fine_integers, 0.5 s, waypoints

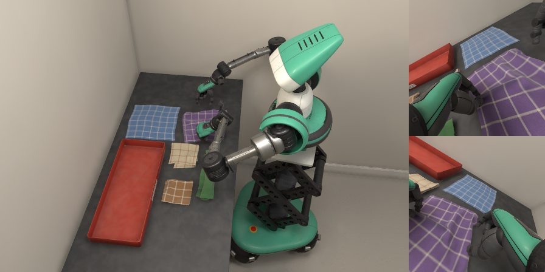R 489 -139 927, -9 21 -97, 95 32 -2, 32, tips 15 14 125, 15 79 126, 6 44 74, -10 41 66, -21 39 60. L 428 41 875, 4 -20 -98, -95 -30 2, 0, tips 16 -41 123, 16 -55 124, 7 -45 63, -10 -43 56, -22 -42 51. Base. Camera 14 1218 2229, 22 -64 -74, -94 -33 0
48854,-13909,92670,-17202,-23820,-1819,3206,1510,1434,12451,1502,7921,12559,635,4360,7435,-1001,4068,6563,-2147,3904,5973,42771,4129,87455,24132,-17745,2325,0,1566,-4122,12326,1628,-5548,12415,692,-4536,6259,-979,-4291,5594,-2163,-4159,5108,0,0,0

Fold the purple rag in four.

48451,-12920,92587,-17019,-24218,-1567,3369,1516,1389,12450,1504,7942,12561,634,4349,7476,-1003,4069,6500,-2074,3903,5899,41607,7811,88297,23981,-17647,2651,0,1683,-4989,11972,1782,-4536,12009,690,-4552,6236,-988,-4307,5553,-2126,-4161,5117,0,-7,-5
